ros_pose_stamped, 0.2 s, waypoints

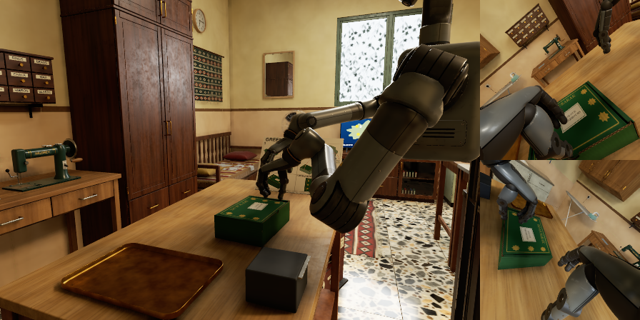R 529 -270 165, 2 2 -100, 73 69 3, 85, tips 17 -4 124, 28 98 125, 6 98 125, -17 98 121. L 486 -45 132, 14 -2 -99, -99 -2 -14, 29, tips 12 -7 123, 24 -52 123, 6 -54 124, -13 -50 121. Camera 149 899 400, 42 -89 -15, -91 -42 -1
right_pose: {position: {x: 0.5288, y: -0.2701, z: 0.1654}, orientation: {x: 0.395, y: 0.919, z: 0.012, w: 0.004}}
right_gripper: {position: 0.0850}
right_thumb: {thumb_x: 0.0165, thumb_y: -0.0038, thumb_z: 0.1240}
right_index: {index_x: 0.0282, index_y: 0.0975, index_z: 0.1249}
right_middle: {middle_x: 0.0056, middle_y: 0.0980, middle_z: 0.1245}
right_ring: {ring_x: -0.0172, ring_y: 0.0977, ring_z: 0.1209}
left_pose: {position: {x: 0.4860, y: -0.0446, z: 0.1318}, orientation: {x: -0.710, y: 0.700, z: -0.055, w: 0.042}}
left_gripper: {position: 0.0292}
left_thumb: {thumb_x: 0.0118, thumb_y: -0.0069, thumb_z: 0.1230}
left_index: {index_x: 0.0239, index_y: -0.0517, index_z: 0.1226}
left_middle: {middle_x: 0.0056, middle_y: -0.0535, middle_z: 0.1236}
left_ring: {ring_x: -0.0128, ring_y: -0.0497, ring_z: 0.1212}

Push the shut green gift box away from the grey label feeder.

right_pose: {position: {x: 0.5290, y: -0.2700, z: 0.1651}, orientation: {x: 0.400, y: 0.917, z: 0.011, w: 0.002}}
right_gripper: {position: 0.0852}
right_thumb: {thumb_x: 0.0168, thumb_y: -0.0039, thumb_z: 0.1237}
right_index: {index_x: 0.0284, index_y: 0.0973, index_z: 0.1252}
right_middle: {middle_x: 0.0056, middle_y: 0.0978, middle_z: 0.1245}
right_ring: {ring_x: -0.0169, ring_y: 0.0982, ring_z: 0.1208}
left_pose: {position: {x: 0.4454, y: -0.0397, z: 0.1369}, orientation: {x: -0.685, y: 0.716, z: -0.093, w: 0.092}}
left_gripper: {position: 0.0281}
left_thumb: {thumb_x: 0.0119, thumb_y: -0.0077, thumb_z: 0.1231}
left_index: {index_x: 0.0240, index_y: -0.0512, index_z: 0.1229}
left_middle: {middle_x: 0.0056, middle_y: -0.0540, middle_z: 0.1235}
left_ring: {ring_x: -0.0130, ring_y: -0.0496, ring_z: 0.1212}
